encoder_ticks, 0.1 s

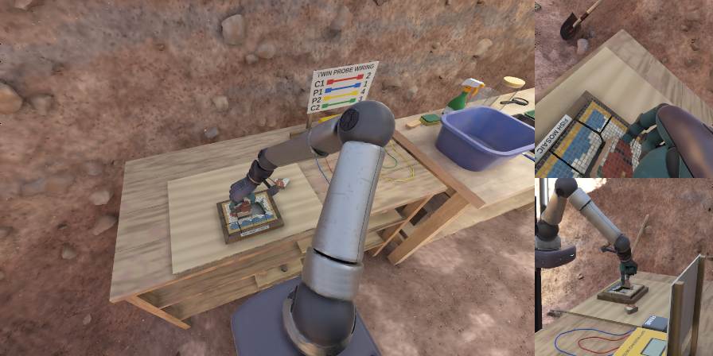R joints 38 51 40 101 10 42 -106, 483 56 84, 0 0 -100, -2 100 0, 34, tips 15 13 124, 15 80 125, 7 45 63, -10 43 56, -22 42 51. Torso joints 740. Base. Camera 16 126 784, 62 -23 -75, -34 -94 0
2477,2625,2508,3203,2158,2530,837,34,15,13,124,15,80,125,7,45,63,-10,43,56,-22,42,51,740,0,0,2048

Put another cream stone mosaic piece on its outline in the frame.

2478,2633,2506,3205,2154,2518,831,19,16,32,121,17,60,122,7,44,64,-10,43,56,-21,41,51,740,0,0,2048
